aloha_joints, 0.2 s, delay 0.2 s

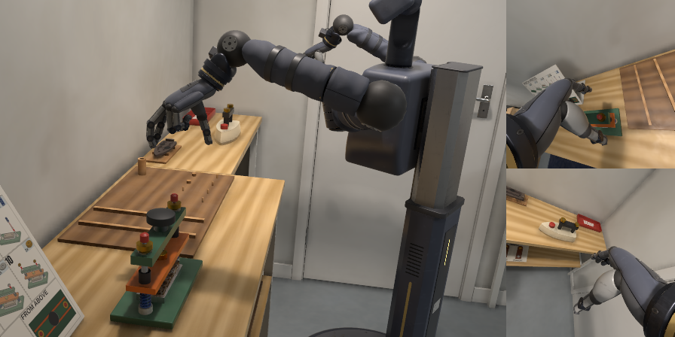R joints 90 66 -62 107 -105 88 -142, 539 -324 279, 0 0 -100, 100 1 0, 96, tips 15 -12 123, 21 106 124, 4 106 125, -13 107 122, -28 104 102. L joints 72 136 -56 114 88 -74 41, 219 639 286, 1 -1 -100, -57 -82 0, 96, tips 15 12 123, 23 -101 126, 6 -106 125, -10 -40 65, -21 -39 60. Torso joints 673. Base. Camera -587 1397 621, 59 -74 -33, -77 -64 6
[1.252, 2.370, -0.979, 1.997, 1.528, -1.293, 0.717, 1.00, 0.015, 0.012, 0.123, 0.023, -0.101, 0.126, 0.006, -0.106, 0.125, -0.010, -0.040, 0.065, -0.021, -0.039, 0.060, 1.573, 1.144, -1.086, 1.875, -1.839, 1.538, -2.476, 1.00, 0.015, -0.012, 0.123, 0.021, 0.106, 0.124, 0.004, 0.106, 0.125, -0.013, 0.107, 0.122, -0.028, 0.104, 0.102, 0.673, 0.000, 0.000, 0.000]

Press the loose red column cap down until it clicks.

[1.238, 2.361, -0.946, 2.002, 1.538, -1.314, 0.735, 1.00, 0.015, 0.012, 0.123, 0.024, -0.105, 0.124, 0.006, -0.107, 0.125, -0.010, -0.040, 0.065, -0.021, -0.039, 0.060, 1.574, 1.143, -1.086, 1.875, -1.839, 1.539, -2.476, 1.00, 0.015, -0.012, 0.123, 0.021, 0.106, 0.124, 0.004, 0.106, 0.125, -0.013, 0.107, 0.122, -0.028, 0.104, 0.102, 0.673, 0.000, 0.000, 0.000]
